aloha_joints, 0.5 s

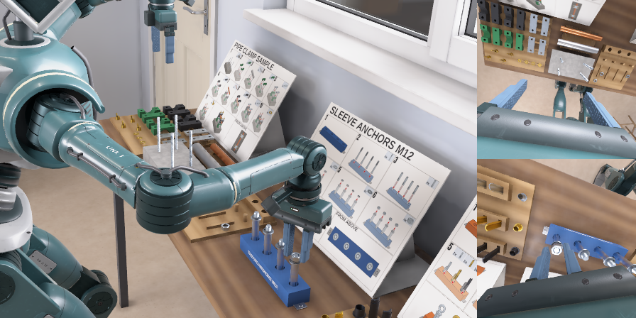R joints 71 71 -72 90 -96 91 -13, 455 -441 868, -1 0 -100, -52 86 0, 26. L joints 116 55 -87 106 -69 108 -125, 402 253 1088, 0 0 -100, 0 -100 0, 110. Torso joints 336. Base. Camera -84 -1330 1547, 38 82 -42, 92 -40 4
[2.016, 0.967, -1.519, 1.854, -1.197, 1.892, -2.185, 1.00, 1.237, 1.236, -1.250, 1.573, -1.679, 1.581, -0.225, 0.24, 0.336, 0.000, 0.000, 0.000]

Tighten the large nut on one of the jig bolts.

[2.016, 0.967, -1.519, 1.854, -1.197, 1.892, -2.185, 1.00, 1.236, 1.236, -1.248, 1.575, -1.680, 1.584, -0.279, 0.01, 0.336, 0.000, 0.000, 0.000]
